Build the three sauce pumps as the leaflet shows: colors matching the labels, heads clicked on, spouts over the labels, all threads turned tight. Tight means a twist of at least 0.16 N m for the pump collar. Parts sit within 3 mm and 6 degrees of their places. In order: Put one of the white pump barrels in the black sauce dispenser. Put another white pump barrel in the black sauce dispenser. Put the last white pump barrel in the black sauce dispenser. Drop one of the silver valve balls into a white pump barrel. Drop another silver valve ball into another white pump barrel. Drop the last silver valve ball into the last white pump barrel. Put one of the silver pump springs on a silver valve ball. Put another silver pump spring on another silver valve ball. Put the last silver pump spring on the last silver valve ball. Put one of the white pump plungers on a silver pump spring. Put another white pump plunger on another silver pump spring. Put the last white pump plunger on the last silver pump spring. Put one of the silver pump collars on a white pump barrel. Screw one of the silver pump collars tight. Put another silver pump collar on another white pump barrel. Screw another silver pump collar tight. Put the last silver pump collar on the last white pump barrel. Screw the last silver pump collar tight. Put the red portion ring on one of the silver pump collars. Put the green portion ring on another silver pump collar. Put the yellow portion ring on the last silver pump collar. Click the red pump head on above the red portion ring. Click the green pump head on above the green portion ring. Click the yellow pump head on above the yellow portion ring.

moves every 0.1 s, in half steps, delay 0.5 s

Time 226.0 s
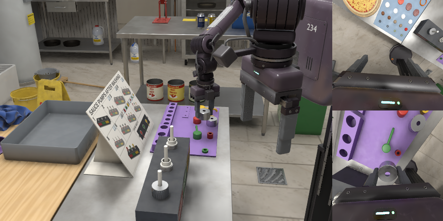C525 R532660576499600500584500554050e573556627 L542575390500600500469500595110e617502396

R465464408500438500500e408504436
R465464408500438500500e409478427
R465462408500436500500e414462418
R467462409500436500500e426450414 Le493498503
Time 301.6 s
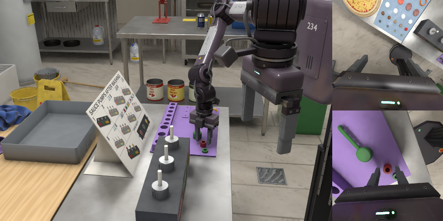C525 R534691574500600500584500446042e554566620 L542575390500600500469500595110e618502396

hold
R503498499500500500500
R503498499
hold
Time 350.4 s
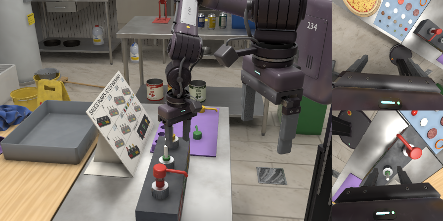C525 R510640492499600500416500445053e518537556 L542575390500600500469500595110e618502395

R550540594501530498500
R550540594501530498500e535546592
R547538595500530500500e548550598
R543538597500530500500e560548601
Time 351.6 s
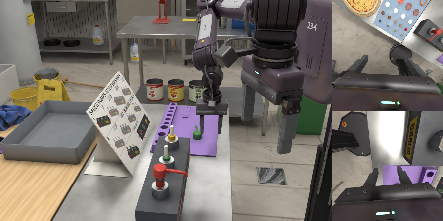C525 R539665552500600500400500509053e548559616 L542575390500600500469500595110e618502395

R461538589500530500500
R443536573500528500500
R445528546500522500500
R457516523501514503500
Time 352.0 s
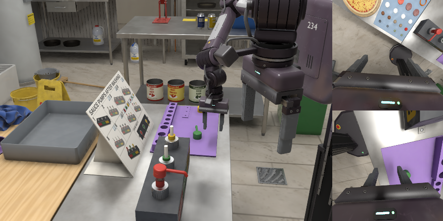C525 R542674574500600500405500532053e570558627 L543575390500600500469500595110e618502395

R479506508501508503500
hold
hold
R503498499
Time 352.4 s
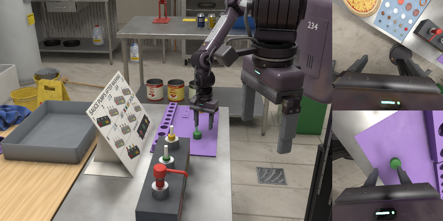C525 R532682590501600500414501550053e569558626 L542575390500600500469500595110e617502395

hold
hold
R499498497
hold
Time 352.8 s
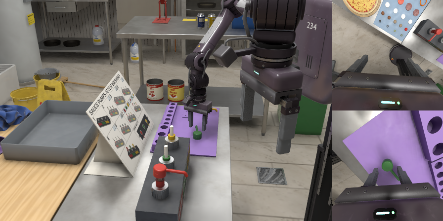C525 R529682592500600500415500553053e568558626 L542575390500600500469500595110e618502395

R502498497
hold
hold
hold
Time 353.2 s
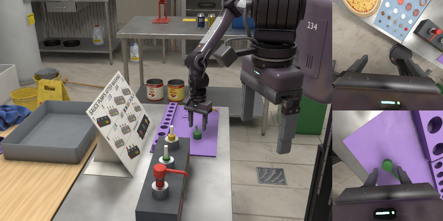C525 R529683591500600500415500553053e567558626 L542575390500600500469500595110e618502395

R502510501
R503522502
R503532502
R503538499
R503536499
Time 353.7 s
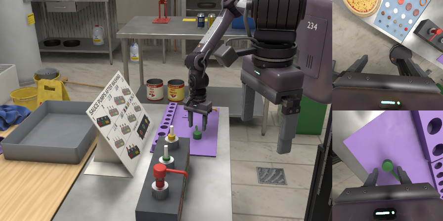C525 R529682591500600500415500553053e567558626 L542575390500600500469500595110e618502395

R503526499
R503512499
R503502499500500500500
hold
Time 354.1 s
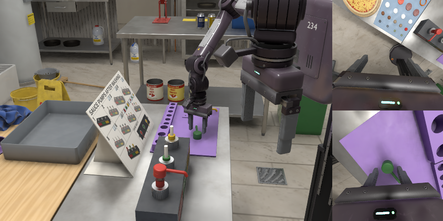C525 R529688591500600500415500553053e562560624 L542575390500600500469500595110e618502395

R503498499500500500472
hold
hold
hold
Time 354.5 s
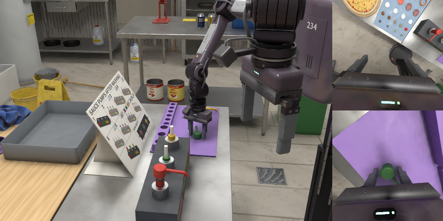C525 R529693591500600500415500553053e559562622 L542575390500600500469500595110e618502395

hold
hold
hold
hold
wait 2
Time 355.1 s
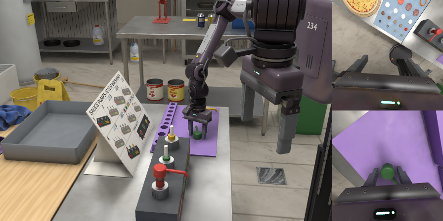C525 R529693591500600500415500553053e559562622 L542575390500600500469500595110e618502395

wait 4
R503498499
hold
hold
R503482499
R504462498
R507436485500508500500
R513418468500516500500
R515420446500526500500
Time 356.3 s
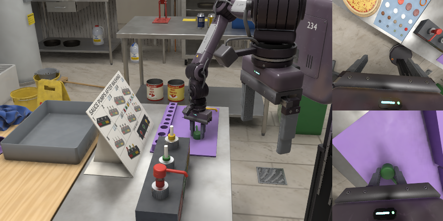C525 R529693591500600500415500553036e559562622 L542575390500600500469500595110e618502395

R512430427500534500500
R503440415501540498500
R495448410501542498500
R487456407500544500500
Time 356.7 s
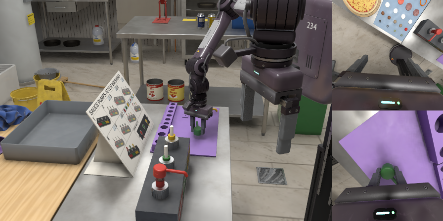C525 R530683589500600500418500557036e568558626 L542575390500600500469500595110e618502395

R481460406500546500500
R478464406500548500500
R474468406500548500500
R471468407500548500500
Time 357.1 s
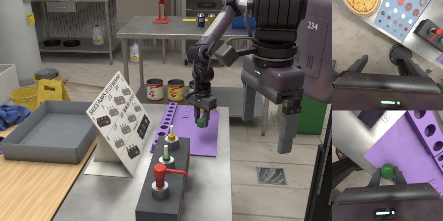C525 R531668573500600500435500576036e564558624 L543575390500600500469500595110e617502395

R468468407500548500500
R467468409500548500500e425494420
R465468408500548500500e427474412
R462468410500548500500e435462408
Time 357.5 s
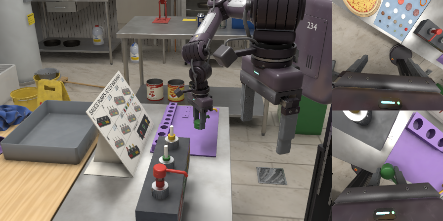C525 R525659550500600500470500595036e546561614 L542575390500600500469500595110e618502395

R461468412499546502500e447460408 Le493498500
R461468412499546502500e458462405
R461468412500548500500e465458405
R458468415500548500500e475454404
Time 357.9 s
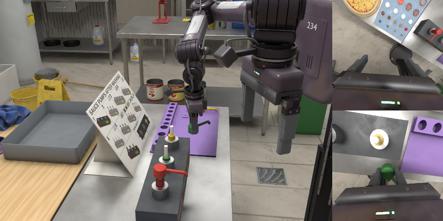C525 R519653532500600500501500600036e529559597 L542575390500600500469500595110e618502395

R460470421499544502500e483468417
R471476440499532502500e490488440
R483484463500520500500e495490455
R491492485500510500500e498492473
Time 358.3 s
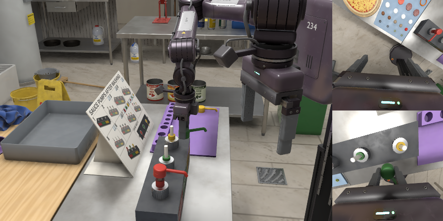C525 R508645509500600500540500592036e519550577 L542575390500600500469500595110e618502395

R498496499497504501500e500498493
hold
hold
hold
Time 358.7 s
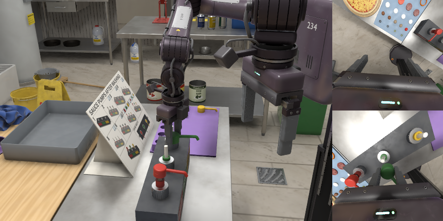C525 R502641495500600501562499579036e517545562 L542575389500600500469500595110e618502395

hold
R501500503
hold
hold
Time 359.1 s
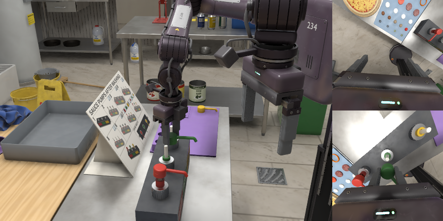C525 R501640495500600500563500577036e517544562 L542575390500600500469500595110e618502395

hold
R492506514
R482512522
R483512520
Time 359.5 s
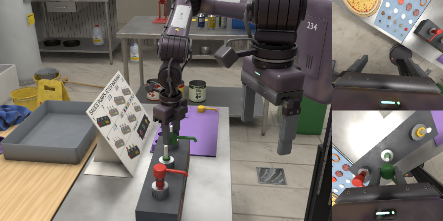C525 R501640495500600500563500578036e517544562 L542575389500600500469500595110e618502395

R488508516
R494508510
R500510504
R502510501
R502510501
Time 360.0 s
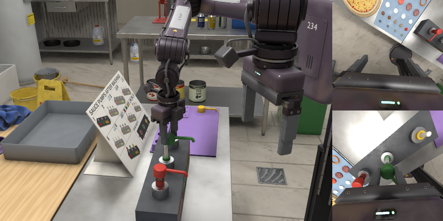C525 R498642498500600500563500577036e517545564 L542575389500600500469500595110e618502395

R503514502
R503518502
R501520503
R502524504
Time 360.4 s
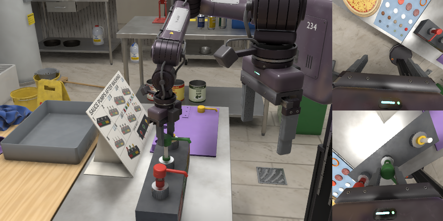C525 R497645499500600500563500577036e517546564 L542575390500600500469500595110e618502395

R501526506
R501532506
hold
hold
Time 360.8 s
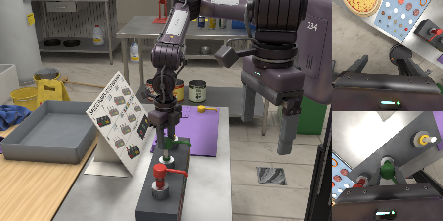C525 R497648498500600499563501578036e516548564 L543575389500600500469500595110e618502395

R502522508
hold
R502520508503500499500
R502510508
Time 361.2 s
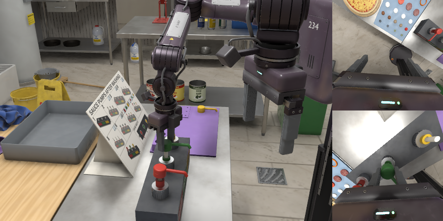C525 R497649498499600499563501578036e516549563 L543575389500600500469500595110e618502395

R502502508501500498517
R503500507
R503500507
hold
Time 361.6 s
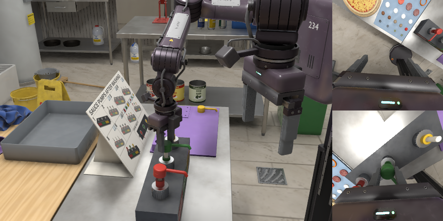C525 R497649498500600500563501578036e516549563 L543575389500600500469500595110e618502395

hold
hold
R502494501
R502480501
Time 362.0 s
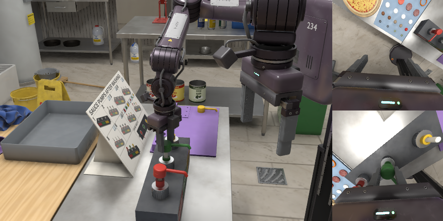C525 R497649498501600500563500578042e516549563 L542575389500600500469500595110e618502395

R502460504
R504432509e506462509
R509414520e513440517
R522436551e519446545
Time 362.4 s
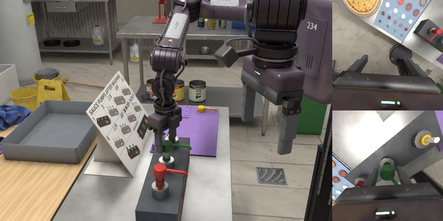C525 R497649499500600500563500578053e516549563 L542575389500600500469500595110e618502395

R535472583e524476576
R539504600500500500500e527504590
R538522601e531514587
R537532600e535518583
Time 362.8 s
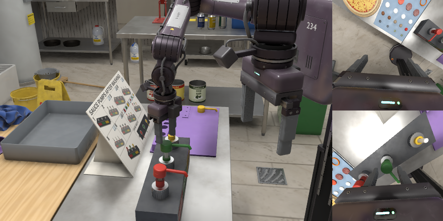C525 R497636500500600500563500578053e518540567 L542575389500600500469500595110e618502395

R539534597e543524583
R540534595e550536583
R538534594
R538534599
